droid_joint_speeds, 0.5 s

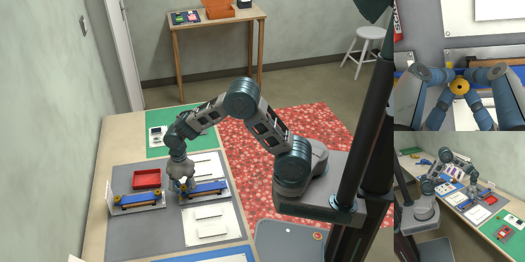R joints -69 69 30 105 0 44 -156, 510 156 55, 0 0 -100, -91 41 0, 25, tips 0 -22 158, 23 0 158, 0 22 158, -22 0 158. Torso joints 575. Base. Camera 147 935 1004, 27 -74 -62, -96 -28 -8

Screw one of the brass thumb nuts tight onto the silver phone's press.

[-0.14, 0.16, 0.07, -0.12, 0.01, 0.05, 2.05, 0.95, 0.000, 0.016, -0.011, -0.030, 0.000, -0.018, 0.000, -0.027, -0.017, 0.033, 0.000, -0.018, 0.002, 0.000, 0.000, 0.000]
